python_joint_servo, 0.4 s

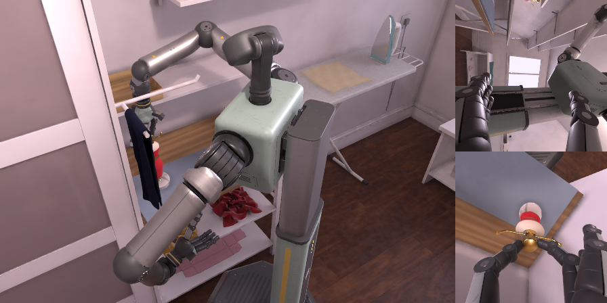R joints 112 14 -116 87 -71 23 69, 571 -71 1023, 0 0 -100, -4 100 0, 21, tips 0 -22 145, 23 88 140, 0 16 146, -23 89 140. L joints 40 57 -114 92 0 81 -156, 195 140 865, -32 -90 30, 19 25 95, 126, tips 0 76 145, 23 -74 147, 0 -74 147, -23 -74 147. Torso joints 767. Base. Camera -319 948 2004, 35 -69 -63, -90 -44 -2
right.servo_j([1.963, 0.253, -2.019, 1.518, -1.242, 0.396, 1.209])
right.gripper.move(0.021)
right.move_thumb(0.000, -0.022, 0.145)
right.move_index(0.023, 0.088, 0.140)
right.move_middle(0.000, 0.016, 0.146)
right.move_ring(-0.023, 0.089, 0.140)
left.servo_j([0.693, 0.990, -1.989, 1.598, -0.004, 1.406, -2.715])
left.gripper.move(0.126)
left.move_thumb(0.000, 0.076, 0.145)
left.move_index(0.023, -0.074, 0.147)
left.move_middle(0.000, -0.074, 0.147)
left.move_ring(-0.023, -0.074, 0.147)
torso.move(0.767)
base.move(0.000, 0.000, 0.000)

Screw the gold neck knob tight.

right.servo_j([1.966, 0.250, -2.022, 1.516, -1.240, 0.398, 2.073])
right.gripper.move(0.006)
right.move_thumb(0.000, -0.010, 0.141)
right.move_index(0.023, 0.083, 0.143)
right.move_middle(0.000, 0.001, 0.140)
right.move_ring(-0.023, 0.086, 0.142)
